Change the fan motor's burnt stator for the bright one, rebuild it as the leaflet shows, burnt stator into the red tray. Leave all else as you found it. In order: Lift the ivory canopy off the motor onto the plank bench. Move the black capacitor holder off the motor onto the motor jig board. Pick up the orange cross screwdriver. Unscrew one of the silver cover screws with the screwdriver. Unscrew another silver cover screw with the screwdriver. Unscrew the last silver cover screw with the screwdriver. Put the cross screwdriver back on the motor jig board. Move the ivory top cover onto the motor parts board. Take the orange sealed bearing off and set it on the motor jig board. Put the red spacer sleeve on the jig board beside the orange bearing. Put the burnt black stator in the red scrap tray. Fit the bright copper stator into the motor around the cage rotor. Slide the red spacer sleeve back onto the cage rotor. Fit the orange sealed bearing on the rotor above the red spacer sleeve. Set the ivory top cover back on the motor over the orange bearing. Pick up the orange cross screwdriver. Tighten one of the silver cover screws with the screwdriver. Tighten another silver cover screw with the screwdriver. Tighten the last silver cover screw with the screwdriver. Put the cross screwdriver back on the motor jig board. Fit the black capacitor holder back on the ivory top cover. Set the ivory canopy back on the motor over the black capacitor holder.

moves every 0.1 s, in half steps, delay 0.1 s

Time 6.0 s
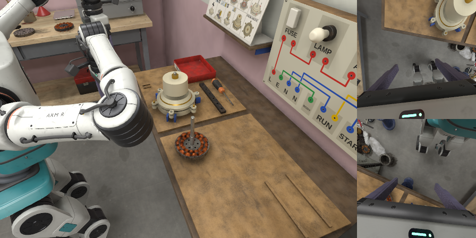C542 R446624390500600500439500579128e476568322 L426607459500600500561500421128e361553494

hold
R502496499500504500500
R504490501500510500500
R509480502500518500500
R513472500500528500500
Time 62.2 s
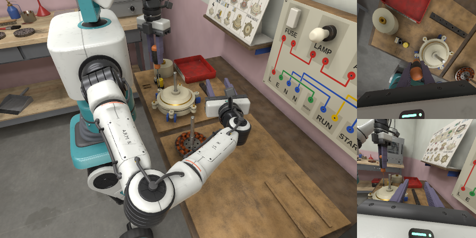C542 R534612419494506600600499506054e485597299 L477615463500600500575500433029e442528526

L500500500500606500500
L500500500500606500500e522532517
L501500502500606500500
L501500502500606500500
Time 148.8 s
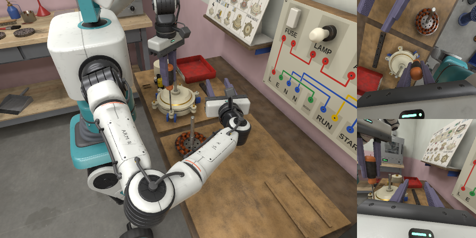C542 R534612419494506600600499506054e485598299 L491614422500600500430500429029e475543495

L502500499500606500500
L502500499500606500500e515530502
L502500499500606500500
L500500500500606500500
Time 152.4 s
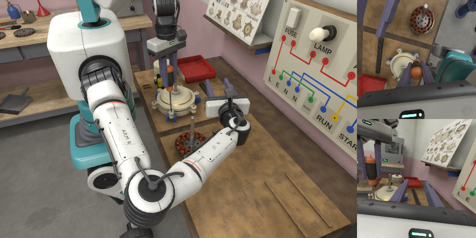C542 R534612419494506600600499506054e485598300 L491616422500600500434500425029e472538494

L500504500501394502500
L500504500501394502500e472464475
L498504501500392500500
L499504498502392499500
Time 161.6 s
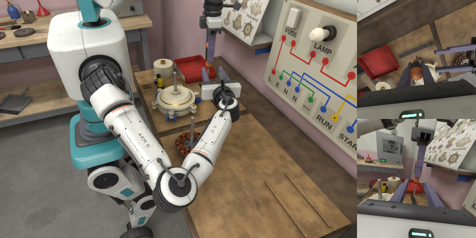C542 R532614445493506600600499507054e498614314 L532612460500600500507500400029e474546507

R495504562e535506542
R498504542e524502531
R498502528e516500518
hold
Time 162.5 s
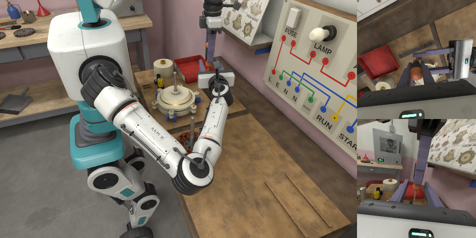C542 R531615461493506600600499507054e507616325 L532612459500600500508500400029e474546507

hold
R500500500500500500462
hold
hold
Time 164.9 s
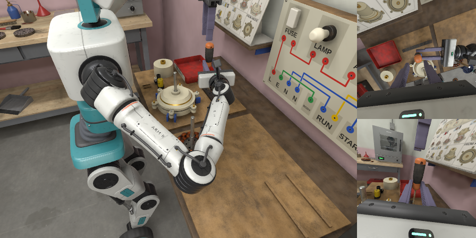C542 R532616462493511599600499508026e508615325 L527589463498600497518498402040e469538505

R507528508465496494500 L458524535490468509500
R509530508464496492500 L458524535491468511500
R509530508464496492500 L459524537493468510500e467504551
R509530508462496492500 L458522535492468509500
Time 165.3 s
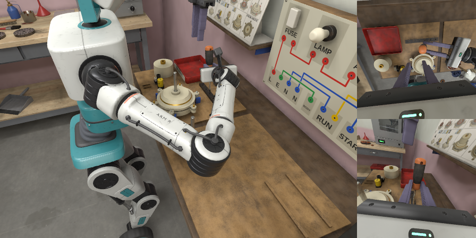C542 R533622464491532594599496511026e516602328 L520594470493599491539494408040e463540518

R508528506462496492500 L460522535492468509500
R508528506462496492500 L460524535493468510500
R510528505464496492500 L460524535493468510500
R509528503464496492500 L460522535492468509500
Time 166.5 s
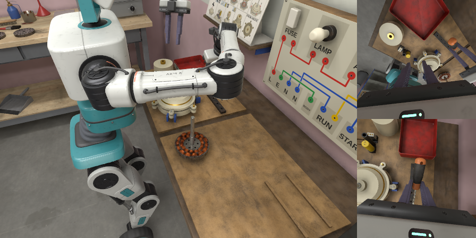C542 R539640466494594533596497526026e529577368 L493609495490593465593496463040e432550548

R511524503464494492500 L467520530494474508500
R516524504464494492500 L477514521495480506500
R528532510471496492500 L487508512497488503500
R548546521481498493500
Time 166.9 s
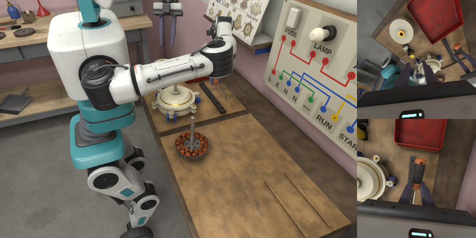C542 R543646467498600506595500531026e527574387 L486613501492591459598500481040e422556553

R550556523491500497500
R534558515
R517548508
R507532502
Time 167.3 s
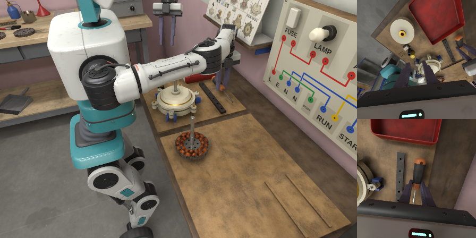C542 R551657471500600499595500531026e522581402 L486613501492591459598500481040e421557554

R502518501
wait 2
R500504500
hold
R500504500500500500523 L500500500
hold
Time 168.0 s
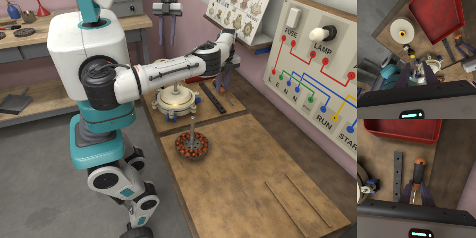C542 R551660471500600500595500531026e522583402 L486613501492591459598500481040e421557554

hold
hold
hold
hold
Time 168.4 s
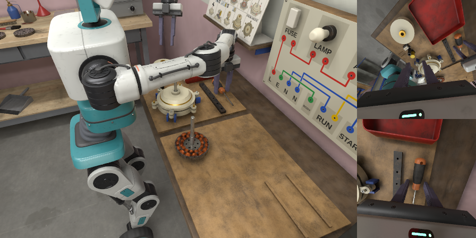C542 R551661471500600500595500531049e522583402 L486613501492591459598500481040e421557554

R500494500
R500484500
R496464499
R491444497
R474438489500502500508
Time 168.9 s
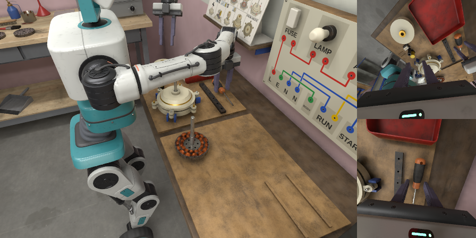C542 R551657471500600500595500531049e522581402 L486613501492591459598500481040e421557554

R445446475500506500500e517454451
R428450467500512500500e516450447
R432442466500524500500e510454455
R437436471499532502500e503458462
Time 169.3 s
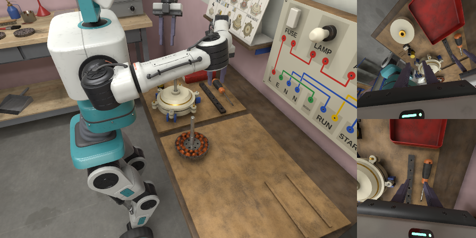C542 R541644466501600501596499527051e525571393 L486613501492591458598500481040e421557554

R442434473499534502500e498454471
R442434473499534502500e496456472 L503502497
R442434473501534502500e495458474 L508508491
R444438473501534502500e491458478 L517518480
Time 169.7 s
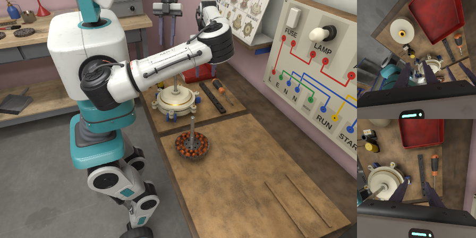C542 R527630461501600500600499502057e525561385 L486613501492591458598500481040e421557554

R444442473499532502500 L530530466
R444450473499532502500 L541540455
R445462475498534501500 L549546446e565490479
R447474476500534500500 L550552442
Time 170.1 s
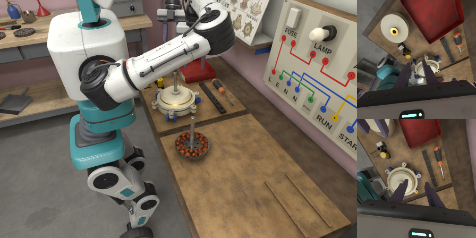C542 R515617455501600500597499477057e522552380 L492620494492591459598500481040e429556552

R448482478501534502500 L545558441
R450490477501534502500 L532560447
R451498477499532502500 L517558459
R457500481499528502500 L506550471
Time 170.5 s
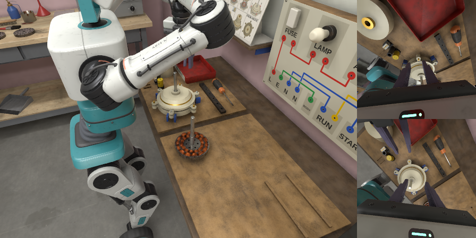C542 R503613450501600501588499453057e520547376 L501632481491591459598501481040e443557546

R469500488500520500500 L501534481
R483500492500512500500 L500518492e504500499
L499506498e501496498
R498502499
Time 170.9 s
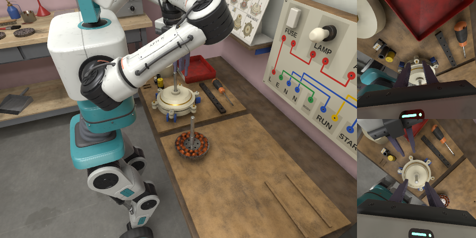C542 R496613447501600500579499439057e519544375 L502640476492591459598500481040e447559545

hold
R500500500
hold
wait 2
R500512500
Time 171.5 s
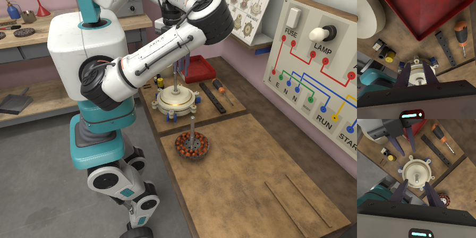C542 R496613447501600500579500439057e519544375 L502640476492591459598500481040e447559545

R502528499
R502550499500498500500
R502570499 L500502500
R502582499 L498512494
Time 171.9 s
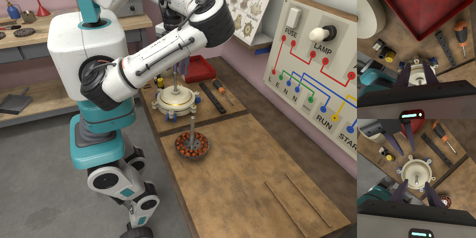C542 R496619447501600500580500439057e520547376 L502640476492591459598500481040e447559545

R500582500e512530513 L499526488
R500574500e510526514 L499540482
R500560500500500500500e509524510 L496548478
R500542500e506520507 L494540481
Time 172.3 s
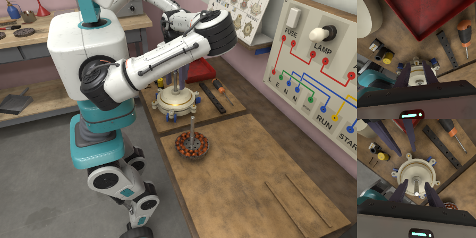C542 R496637447501600500580499440057e523554378 L502645474492591459598500481040e449560544

R500524500e504512505 L497526488
R500512500e502504501 L500512494
hold
hold
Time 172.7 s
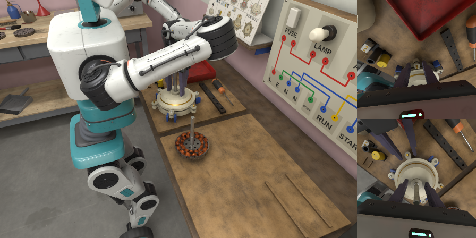C542 R496643446500600500580500440057e524556379 L501651471492591459598500481040e452562543

R500502500500500500460 L501500502500500500460
R500502500500500500460
R500502500500500500460
hold
R500502500500500500460
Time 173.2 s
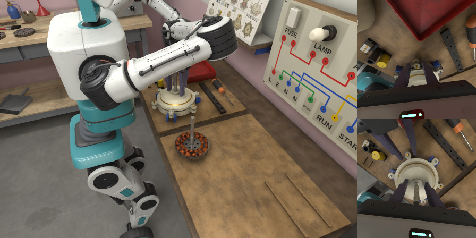C542 R496643446500600500580500440054e524557379 L501652471492591459598500481032e452562543

R500502500500500500461
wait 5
R500496500
R500492500
R500488500 L500496500
R500486500 L500494500
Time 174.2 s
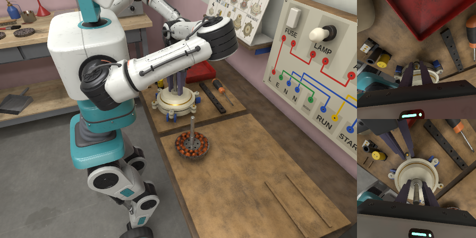C542 R496643446499600500580500440039e524557379 L501652471492591459598500481022e452562543

R500484500 L500492500
R501484502 L500492500
R500482500 L500490500
R500482500 L500490500
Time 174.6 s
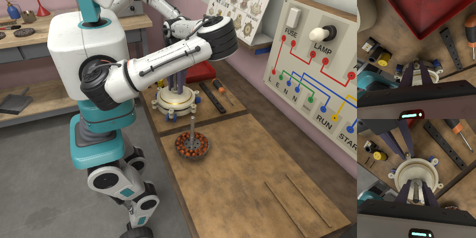C542 R496641446499600500580501440039e524556378 L501650471491591459598501481022e452562543

R500484500 L500488500
R500482500 L500488500
R500476500 L500488500
R501478502 L500490500
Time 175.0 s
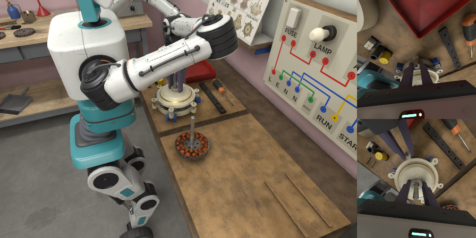C542 R496638446499600500580501440039e524555378 L501647471492591459598500481022e451561543

R498488501
hold
L500502500
hold
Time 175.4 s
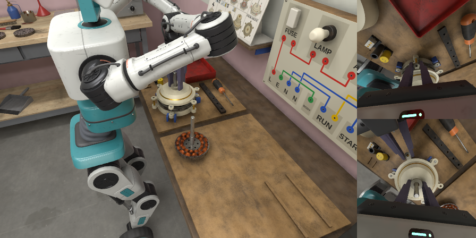C542 R496637447500600499580500439039e523554378 L501646471492591458598500481022e451560544

L500502500500500500518
hold
hold
hold
R500496500 L498498501
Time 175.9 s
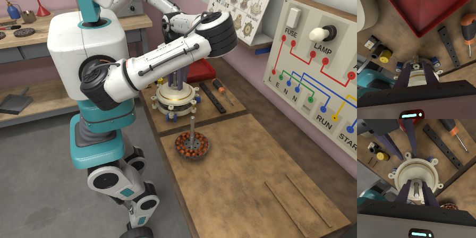C542 R496636446500600500580500440039e523554378 L501646471492591458598500481040e451560544

R500484500 L500488506
R500468500 L501476512
R501442502 L503464516
R500420500 L503458518
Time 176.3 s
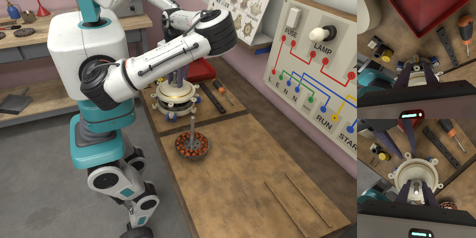C542 R496632446500600500580500440039e523552377 L501642473492591458598500481040e450560544

R500404500 L504456520
R501398498 L504454520e484482501
R515410479 L501454518e485482500
R531432457 L502452514e487482500
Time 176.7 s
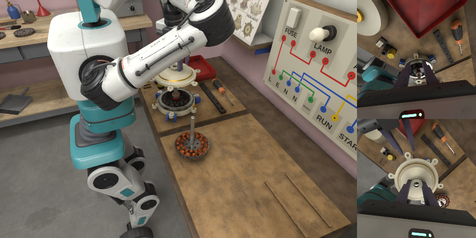C542 R497611446500600500580500440039e519545375 L502632477492591458598500481040e446557545

R550462435 L501452504
R562488421 L496454495
R566502414e502524408 L494456485
R568502413e494524410 L493460475
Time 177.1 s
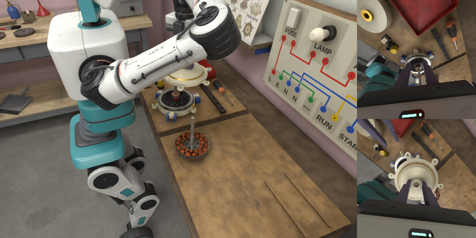C542 R506605433500600500580501440039e519545359 L502623478492591458598500481040e443553545

R566500414e490526415 L491462469500502500500
R566500414 L490466465502504499510
R566500414 L489470464503510497500
R566498414 L489476462505518496500
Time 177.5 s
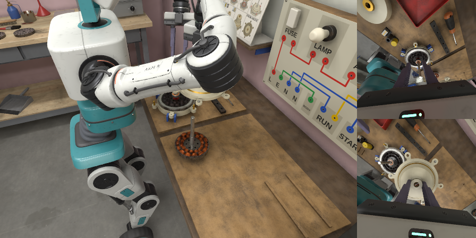C542 R521605414499600500580501440039e517552340 L500615472492591459598500480040e444548542

R567498416 L492486465508524493500
R567500416 L495496470510530491500
R567500416e475522451 L495502474510534491500e525482472
R566500414e474518455 L495504476510534491500
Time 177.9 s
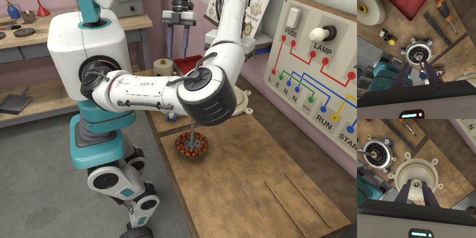C542 R535606394499600500580501440039e513559326 L498611464490594466593496463050e449545537

R566498414 L495504476512532490500
R567502416 L497502476512532490500
R566510418 L498502478512534490500
R566520418 L498502478512534490500
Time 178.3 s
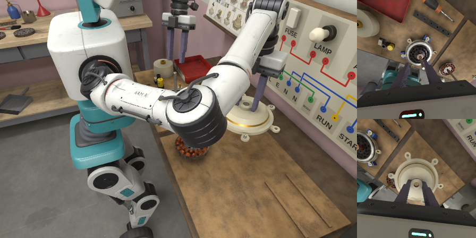C542 R549607375499600500580501440039e508564317 L497612459490597477580494440050e454541530

R564532421 L497504476512532490500
R561542424 L497502476510532491500
R560548426 L498502478510532491500
R559552431e496512495 L499502475510532491500e516484464
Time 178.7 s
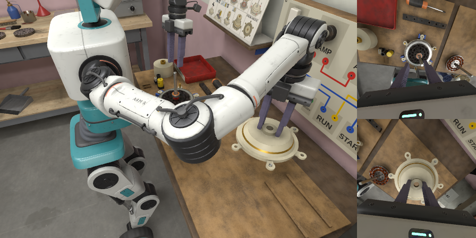C542 R564615355499600500580501440039e506569314 L497613453493599489559495420050e458539523

R559554431e502508501 L499502475512534490500
R558554429499500496500 L500502477512532490500
R559556431 L499502482508524493500
R556558436 L499500488505516496500
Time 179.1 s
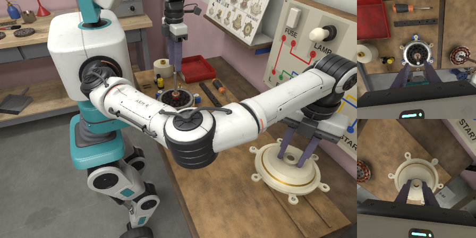C542 R574626340499600500580501440039e506572313 L496613448498600498540499408050e462536516

R544564452 L499500496501508498500
R530570468
R515564487 L500500500500500500500
R506552500
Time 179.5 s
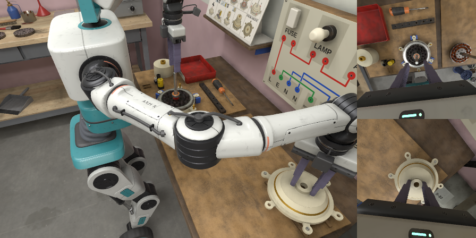C542 R583641328500600500580500440039e509576316 L496613447500600500533500406050e462536514

R503536503
R501520504
R499506502
hold
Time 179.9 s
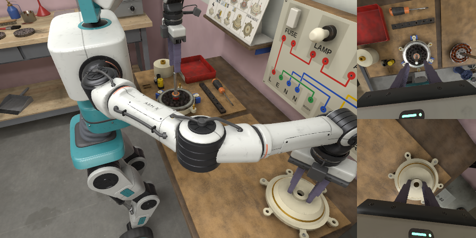C542 R584651328500600500580500440039e510579316 L496613447500600500533500406050e463536513

R500498500
hold
R500500500498500501519
hold
